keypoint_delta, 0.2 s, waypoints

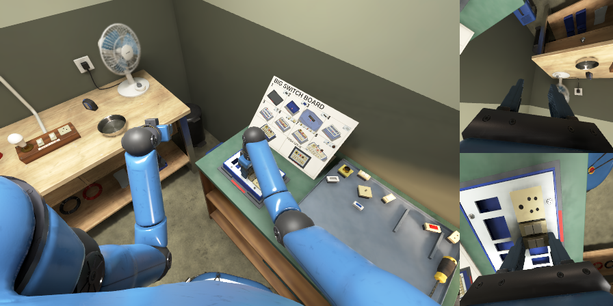R 82 757 465, 0 100 1, -74 0 -67, 47. L -242 535 503, -7 62 78, -100 0 -9, 50. Base. Camera 824, 0 80 60, 100 0 0

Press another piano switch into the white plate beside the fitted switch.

R500512500492500493507500506 L500500500 B500500500
